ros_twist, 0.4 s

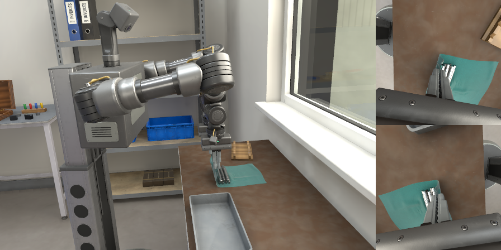R 437 -59 84, 0 0 -100, -99 -13 0, 2. L 418 77 90, 0 0 -100, 99 13 0, 2. Base. Camera 447 -1153 581, -10 95 -29, 99 9 -5

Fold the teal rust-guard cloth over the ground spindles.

right_twist: {linear: {x: 0.098, y: 0.014, z: -0.031}, angular: {x: 0.00, y: 0.00, z: 0.00}}
right_gripper: {position: 0.000}
left_twist: {linear: {x: 0.110, y: 0.015, z: -0.035}, angular: {x: 0.00, y: 0.00, z: 0.00}}
left_gripper: {position: 0.000}
cmd_vel: {linear: {x: 0.000, y: 0.000}, angular: {z: 0.000}}
